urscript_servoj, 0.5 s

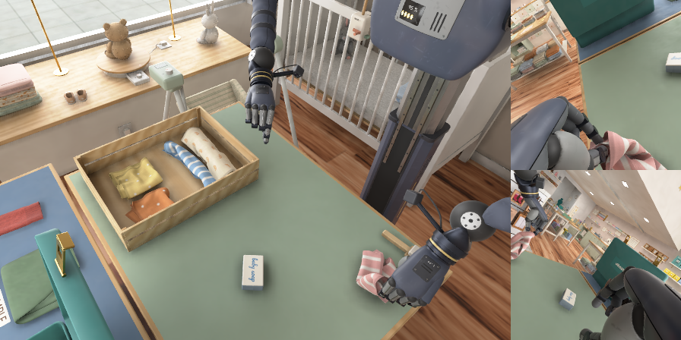R joints -6 68 -40 120 6 4 37, 381 -176 993, 34 40 -85, 55 65 53, 18, tips 15 24 124, 15 70 126, 6 44 74, -10 41 66, -21 39 60. L joints 48 66 -99 113 2 -42 104, 433 269 908, 4 -18 -98, -99 -11 -2, 0, tips 16 -40 123, 16 -56 124, 7 -45 64, -10 -43 57, -22 -42 52. Torso joints 878. Base. Camera 870 332 1604, -46 -51 -72, -77 64 3
servoj([-0.1087, 1.1885, -0.7068, 2.0920, 0.1001, 0.0624, 0.6461]) # right
rq_move(207) # right
set_thumb([0.015, 0.024, 0.124]) # right
set_index([0.015, 0.070, 0.126]) # right
set_middle([0.006, 0.044, 0.074]) # right
set_ring([-0.010, 0.041, 0.066]) # right
set_little([-0.021, 0.039, 0.060]) # right
servoj([0.8451, 1.1564, -1.7206, 1.9726, 0.0266, -0.7312, 1.8138]) # left
rq_move(255) # left
set_thumb([0.016, -0.040, 0.123]) # left
set_index([0.016, -0.056, 0.124]) # left
set_middle([0.007, -0.045, 0.064]) # left
set_ring([-0.010, -0.043, 0.057]) # left
set_little([-0.022, -0.042, 0.052]) # left
set_torso([0.878])
set_base([0.000, 0.000, 0.0000])

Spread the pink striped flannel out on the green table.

servoj([-0.1088, 1.1884, -0.7070, 2.0912, 0.1000, 0.0633, 0.6461]) # right
set_thumb([0.015, 0.024, 0.125]) # right
servoj([0.9319, 1.1833, -1.7023, 2.1227, 0.1406, -0.8605, 1.6721]) # left
set_thumb([0.016, -0.044, 0.122]) # left
set_index([0.017, -0.053, 0.123]) # left
set_little([-0.021, -0.042, 0.051]) # left
set_base([0.000, 0.000, 0.0004])
